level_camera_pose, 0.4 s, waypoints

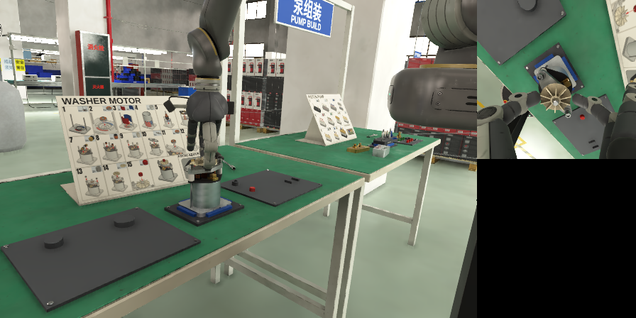R -72 207 784, 0 100 0, -21 0 98, 56, tips 0 -40 164, 30 124 158, 0 39 166, -30 123 157. Base. Camera 328, 1 24 97, 100 -5 0
R482552446500600500479500598056t500500500i500500500m500500500r500500500 B500500500

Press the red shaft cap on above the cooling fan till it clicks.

R482546446500600500479500598056t500499500i500500499m500499499
